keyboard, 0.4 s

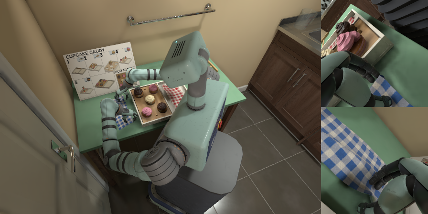R -239 903 778, 0 100 0, -93 0 -36, 36, tips 13 15 104, 18 63 106, 4 64 105. L -171 900 605, 0 100 0, -93 0 -36, 36, tips 13 -15 104, 17 -64 105, 3 -64 105. Base. Camera 1717, 1 78 62, 100 -2 0

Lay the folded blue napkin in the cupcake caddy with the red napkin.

R> r19 e1 L> r19 l1
